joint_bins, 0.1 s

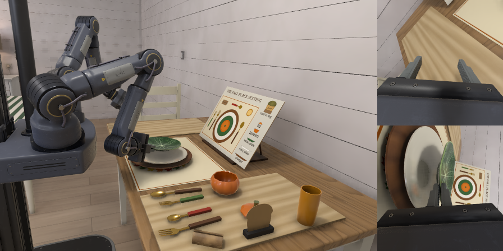R joints -23 81 -30 135 -29 -98 86, 396 -45 81, 69 63 -36, 26 25 93, 4. L joints 40 28 -22 123 104 50 -27, 405 437 152, 81 -12 -57, -49 -67 -56, 79. Torso joints 537. Base. Camera 155 -1030 478, 37 89 -28, 93 -37 4

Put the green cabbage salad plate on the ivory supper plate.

129 131 129 126 129 131 127 0 128 128 128 128 128 128 128 184 128 128 128 128
